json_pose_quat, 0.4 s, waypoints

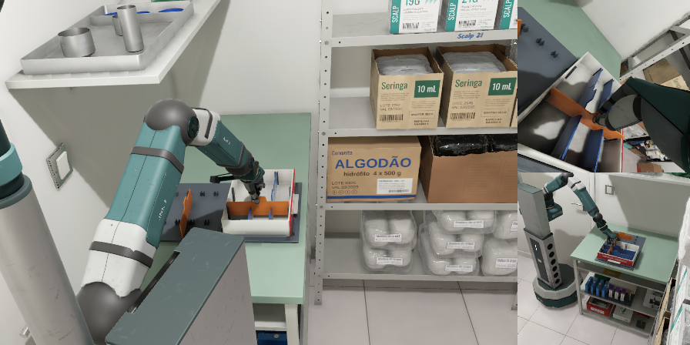R 88 -669 94, -8 -7 -99, 13 -99 6, 0, tips 18 40 125, 19 52 125, 6 45 63. Base. Camera -416 407 920, 35 -77 -53, -93 -37 -8
{"arm": {"position": [0.088, -0.669, 0.094], "rotation": [0.031, 0.996, 0.066, -0.042], "gripper": 0.000, "thumb": [0.018, 0.040, 0.125], "index": [0.019, 0.052, 0.125], "middle": [0.006, 0.045, 0.063]}, "base": [0.000, 0.000, 0.000]}

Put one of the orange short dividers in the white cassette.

{"arm": {"position": [0.087, -0.670, 0.078], "rotation": [0.029, 0.997, 0.063, -0.038], "thumb": [0.018, 0.041, 0.124], "index": [0.018, 0.051, 0.125]}, "base": [0.000, 0.000, -0.001]}
